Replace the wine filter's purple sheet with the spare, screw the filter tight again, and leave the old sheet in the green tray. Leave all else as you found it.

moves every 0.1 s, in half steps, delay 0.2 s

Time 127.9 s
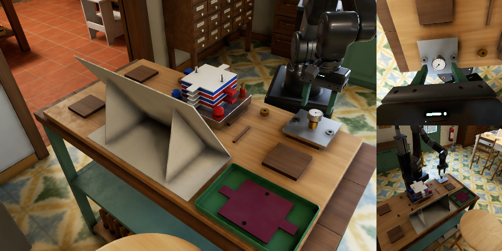C538 R582632435500600500423500563060e602520508

R499534502
R499522502
hold
R500502500
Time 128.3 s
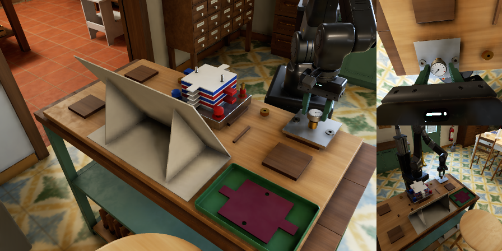C538 R582639435500600500423500563047e602521503

hold
R500500500500500500496
hold
R499498502500500500493
hold
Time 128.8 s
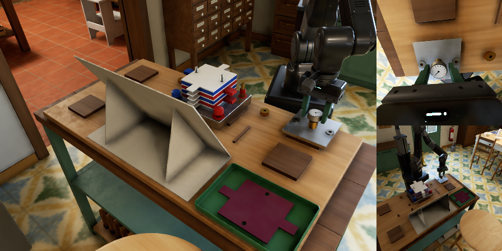C538 R582640434500600500423500563047e602521502

hold
hold
R502500501500500500490
R502500501500500500490
R499500502500500500490
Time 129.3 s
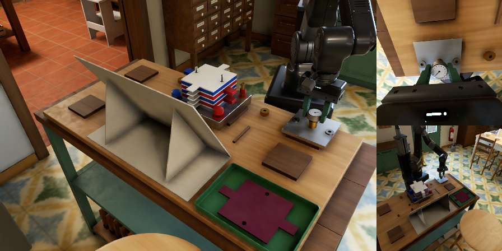C538 R582640435500600500423500563041e602521502

hold
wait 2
R499488502
R499474502
R494448504
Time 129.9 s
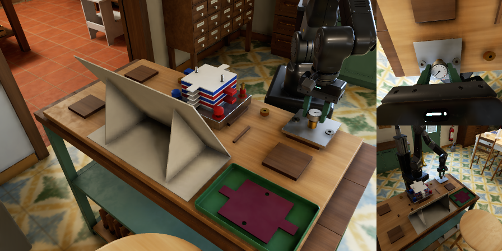C538 R582640435500600500423500563040e602521502

R485424509
R463416521
R437422534
R421434541
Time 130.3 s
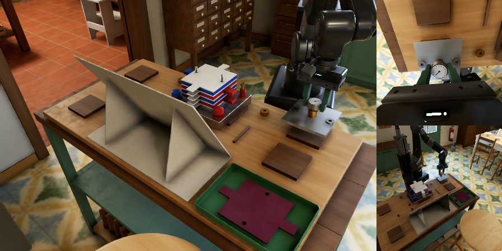C538 R579628436500600500423500563040e602520509

R414444547
R411452548
R408456549
R406460550
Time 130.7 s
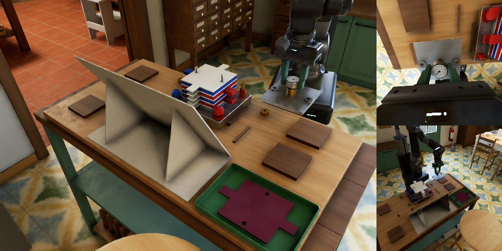C538 R562616445501600500423500563040e601519519

R404464549
R404466549
R403468551
R405472552
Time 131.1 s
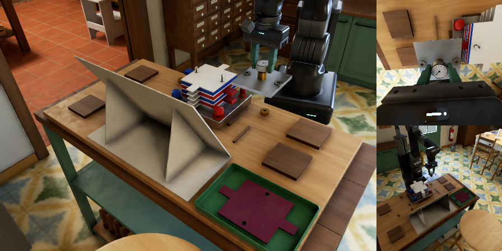C538 R543608456501600500423501563040e601519521

R403474551
R403478551
R406484550
R422500542
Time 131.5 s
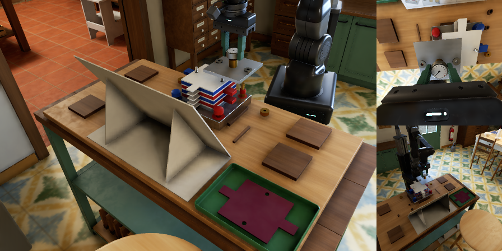C538 R525603465501600500423501563040e596519518

R442514531
R469522517
R489520506
R500512500
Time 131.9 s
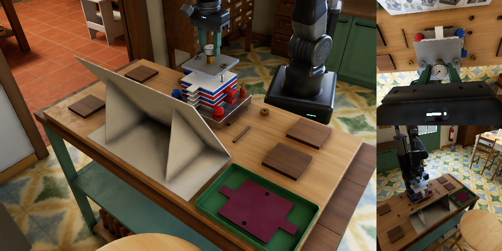C538 R507604475500600500423500563040e588520514

hold
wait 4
R504494500
hold
hold
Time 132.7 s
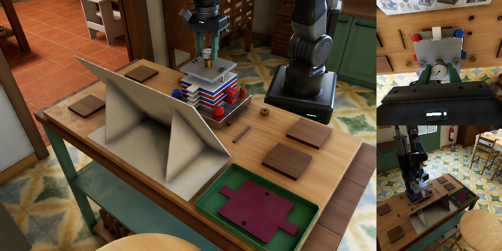C538 R506607475500600500423500563040e586521513

hold
R504502502
R504508502
R502512501
R502510501
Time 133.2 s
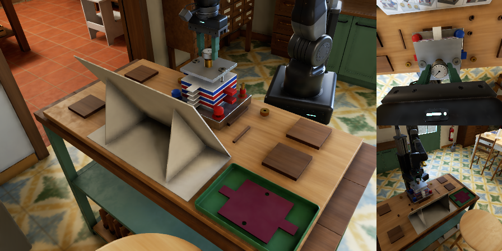C538 R507607475500600500423500563040e586521513

R502504501
hold
hold
hold
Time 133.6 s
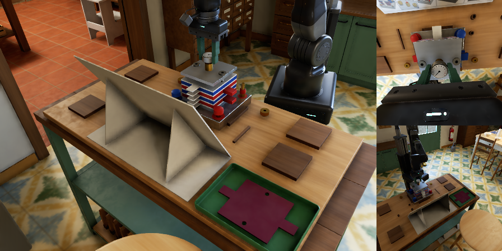C538 R507610475500600500423500563040e586521513

R502504501
R504514502
R504518502
R502518501500500500520
hold
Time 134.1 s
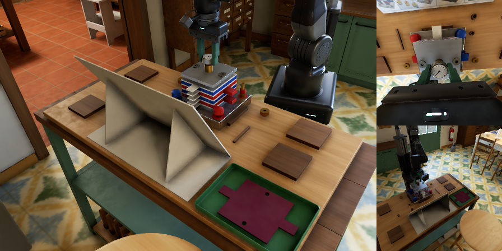C538 R507612475500600500423500563040e585521512

hold
hold
hold
hold
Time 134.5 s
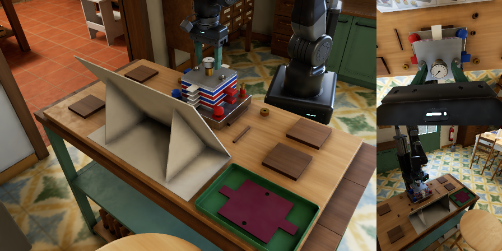C538 R507614475500600500423500563060e584521512

R502488501
R502474501500500500490
R504454500
R512444497500494500500
R538454488500480500500
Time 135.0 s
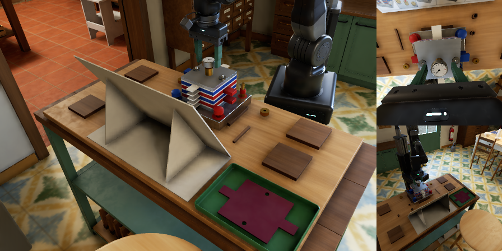C538 R507612475500600500423500563060e585521512

R564476478500466500500
R585504470500454500500
R596528466500450500500
R596548466500450500500
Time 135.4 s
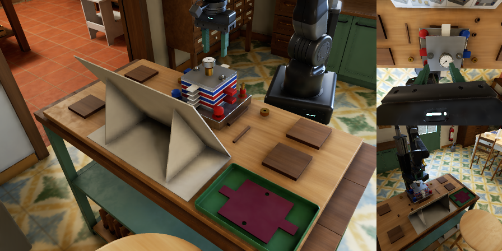C538 R514603473500600500415500552050e592520516

R590558470498452499500
R583568471498458499500
R577576473501462498500
R567586477501468498500
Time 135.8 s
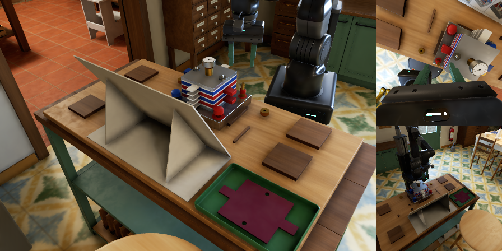C538 R534612465500600500402500518050e599519521

R556592481498474499500
R541588487498484499500
R526578492
R511558496
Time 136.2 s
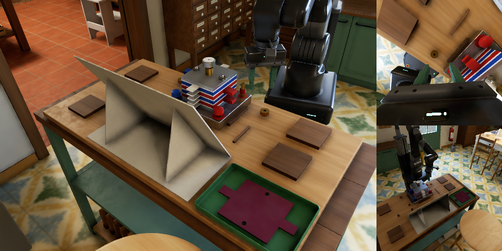C538 R548630460500600500400500493050e598519517

R504536500
R502516501
hold
hold
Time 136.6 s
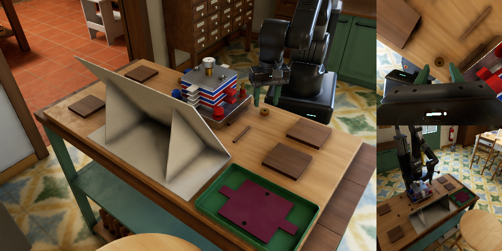C538 R552643459500600500400500491050e595520509

hold
R500498500500498500500
R500500500
R500506500
R499514502
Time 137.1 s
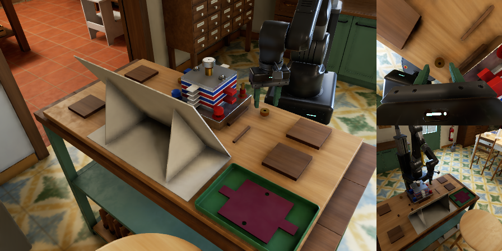C538 R552644459500600500400500490050e594520508

R499524502
R500532500
R500528500
R500518500
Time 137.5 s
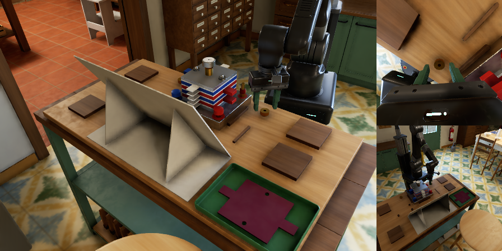C538 R551648459500600500401500490050e593521506

R502508501
hold
hold
R499498502500500500460
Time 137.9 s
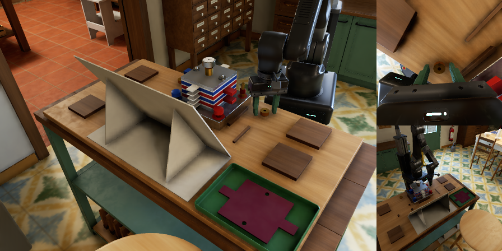C538 R551651459500600500401500490050e591522502

R499498502500500500460
R500500500500500500460
R500500500500500500460
R500500500500500500473
hold
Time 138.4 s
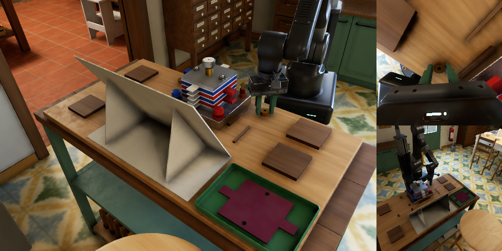C538 R551651459500600500401500490027e591522502

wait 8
R500490500
R499476502
R499452502499498502500
R495434502500492500500
R475420507500466500500
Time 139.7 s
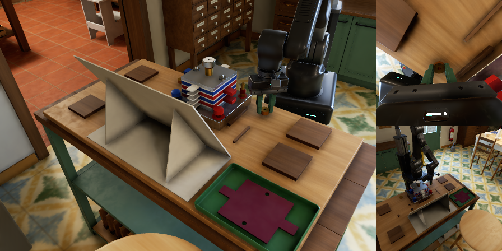C538 R551649459500600500401500490027e592521504

R454412510500436500500
R439410515500414500500
R432414516500402500500
R427420518502396501500
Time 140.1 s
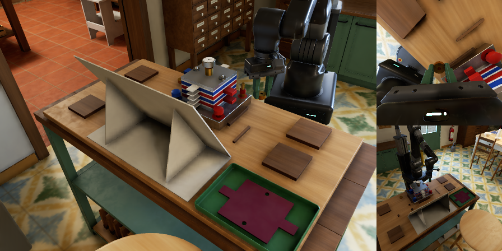C538 R546633460500600500406500466027e597519515

R424422519502394501500
R424428519500398500500
R429438517499406502500
R442462514499428502500
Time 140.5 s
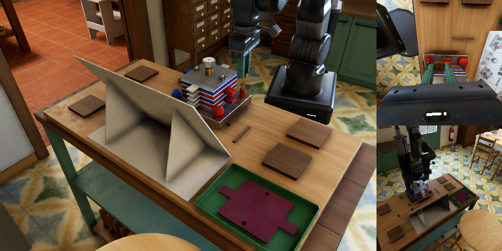C538 R531615464500600500455500411027e596519517

R457488509502454501500
R476522505502478501500
R493546501500492500500
R502546501
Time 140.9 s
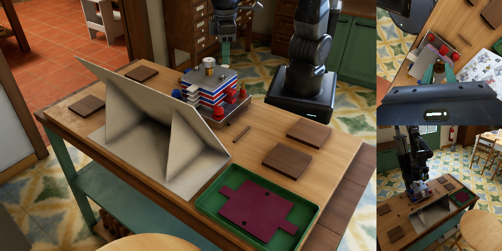C538 R518607467500600500506500400027e591520515

R504532502
R502516501
R502504501
hold
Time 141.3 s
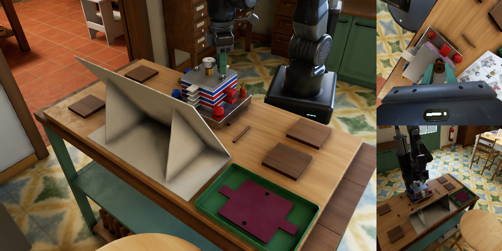C538 R517615467501600500510500401027e589520512

hold
hold
R502504501
R502508501499500502500
R502510501
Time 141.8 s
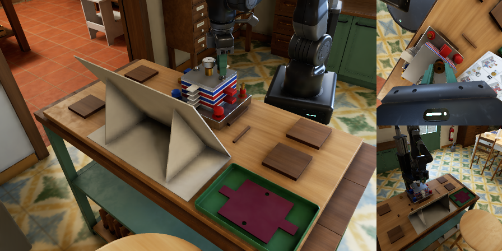C538 R517616467500600500510500400027e588520512

R502510501500508500500
R502506501500548500500
R502504501500590500500
R502504501500612500500
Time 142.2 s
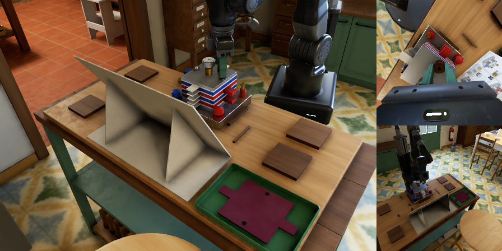C538 R517618467500600500508500400027e588520512

R502504501500616500500
R502504501500618500500
R502504501500618500500
R502504501500616500500
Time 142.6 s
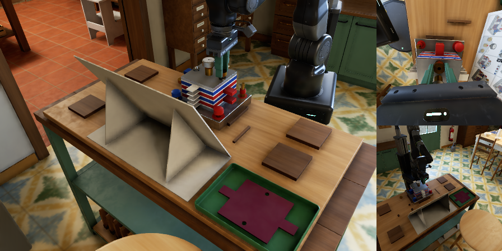C538 R517618467500600500439500421027e588520512

R502504501500616500500
R500504500500618500500
R500504500500618500500
R500504500500618500500
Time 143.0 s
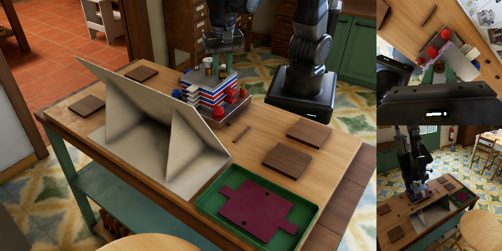C538 R517618467500600500400500494027e588520512

R500504500500618500500
R500504500500616500500
R500504500500616500500
R500504500500618500500
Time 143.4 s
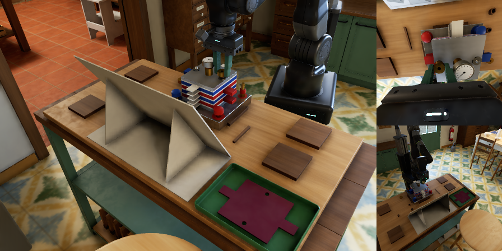C538 R517618467500600500431500572027e588520512

R500504500500618500500
R500504500500618500500
R500504500500618500500
R500504500500616500500
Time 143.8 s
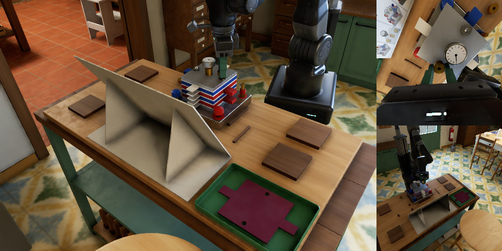C538 R517618467500600500509500600027e588520512

R499504502500616500500
R499504502500618500500
R499504502500610500500
R499504502500570500500
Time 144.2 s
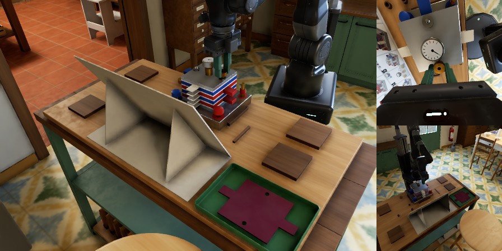C538 R517618467500600500581500559027e588520512

hold
R499504502502506501500
hold
hold
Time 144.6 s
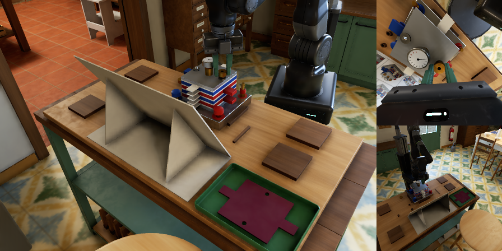C538 R517618467500600499599500511027e588520512

R499504502500500500512
hold
hold
hold
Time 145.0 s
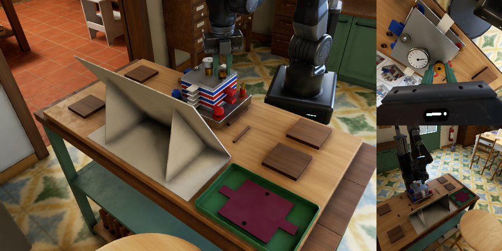C538 R517618467500600499600500510028e588520512

R502498501500492500500
R502488501500452500500
R502478501500410500500
R502466501500388500500
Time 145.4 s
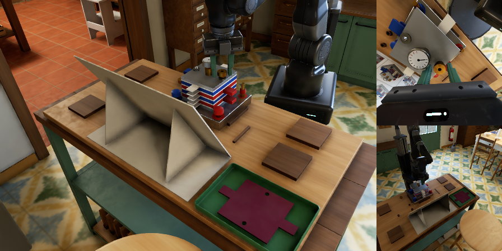C538 R517619467500600500599500516039e588521511

R502460501500384500500
R502460501500384500500
R502464501500384500500
R502476501500384500500
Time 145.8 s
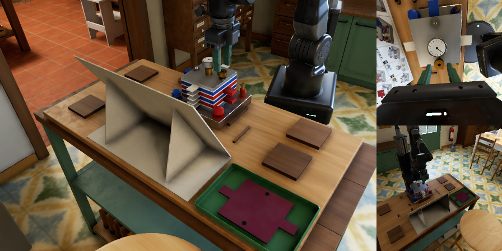C538 R517611467500600500556500583039e590520513

R500488500500384500500
R500496500500386500500
R502498501500386500500
R502500501500384500500
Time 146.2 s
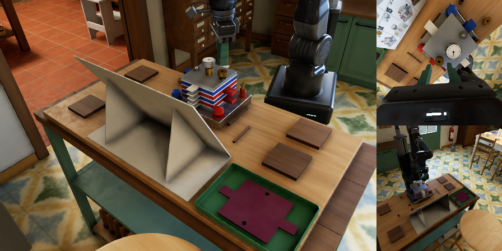C538 R517607467500600500474500597039e591520514

R502500501500384500500
R500500500500384500500
R502500501500384500500
R502502501500384500500
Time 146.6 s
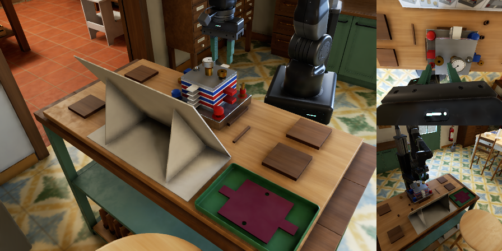C538 R517607467500600500410500544039e591520514

R502506501500384500500
R500518500500384500500
R500530500499384502500
R502538501499384502500
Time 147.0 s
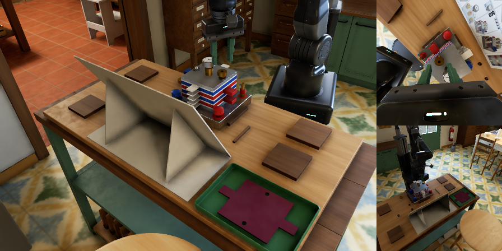C538 R517608467500600500408500461039e591520514

R502538501500384500500
R502532501500384500500
R502524501500392500461
R502512501500432500500
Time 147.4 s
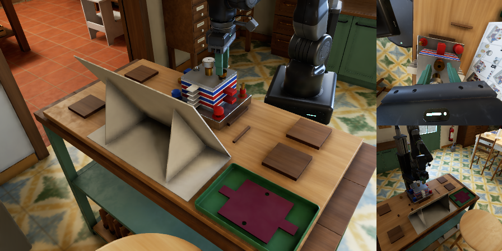C538 R517616467500600500470500405039e589520512

hold
hold
hold
hold
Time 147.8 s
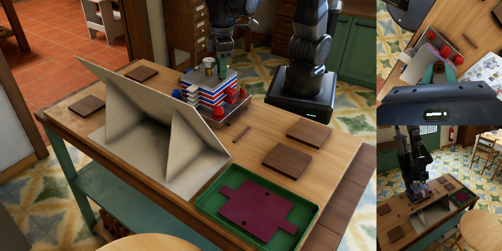C538 R517619467500600500510500400027e588521511

R502498501499508502500
R502498501499548502500
R502498501500590500500
R502498501500610500500
R502498501499614502500
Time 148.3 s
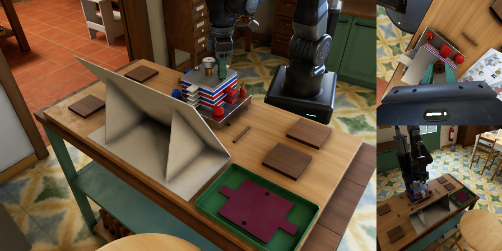C538 R517619467500600500495500400027e588521511

R502498501500616500500
R500498500500616500500
R500498500500616500500
R500498500500616500500
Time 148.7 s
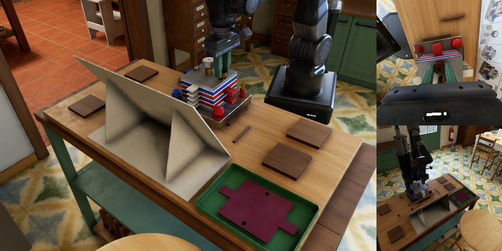C538 R517619467500600500423500436027e588521511

R500498500500616500500
R500498500500616500500
R500498500500616500500
R500498500500616500500
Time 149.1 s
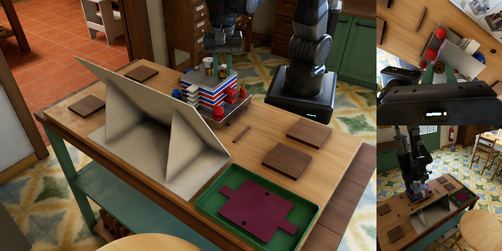C538 R517619467500600500401500516027e588521512

R500500500500616500500
R500500500500616500500
R500498500500616500500
R500498500500616500500
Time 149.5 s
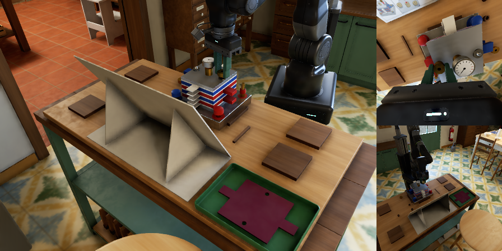C538 R517619467500600500448500585027e588520512

R500498500500616500500
R499498502500616500500
R499498502500616500500
R499498502500616500500
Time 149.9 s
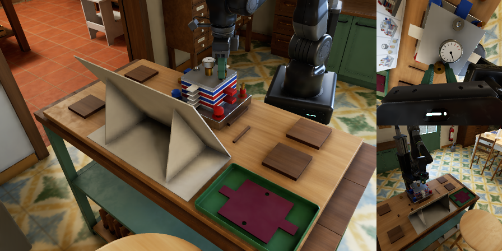C538 R517619467500600500530500595027e588520512

R499498502500616500500
R499498502500608500500
R499498502500568500500
R499498502500526500500
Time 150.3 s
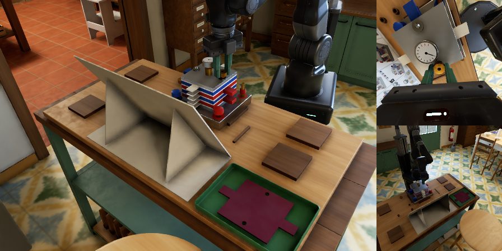C538 R517619467500600500592500539027e588520512

hold
hold
R499498502500498500512
hold
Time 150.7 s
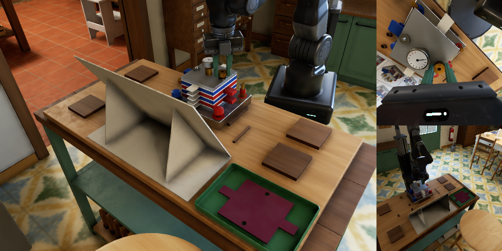C538 R517619467500600500600500510027e588521511

hold
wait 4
R502500501
R502498501500492500500
R502490501500452500500
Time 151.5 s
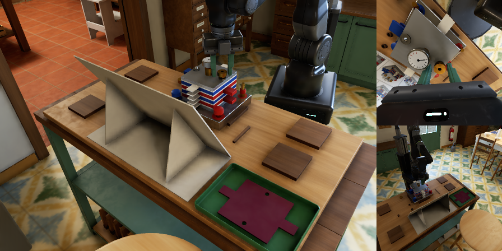C538 R517619467500600500600500510039e588521511

R502480501500410500500
R502468501500388500500
R502460501500384500500
R502460501500384500500
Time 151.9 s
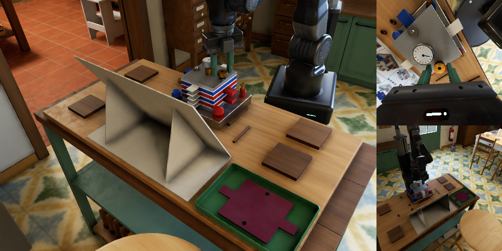C538 R517617467500600500591500542039e589520512

R502464501500384500500
R502476501500384500500
R500488500500386500500
R500496500502386501500
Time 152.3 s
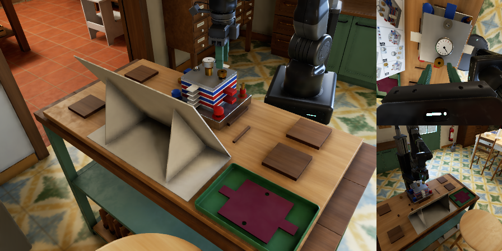C538 R517609467500600500527500596039e591520514

R500500500502384501500
R502500501500384500500
R502500501501384498500
R502498501500384500500
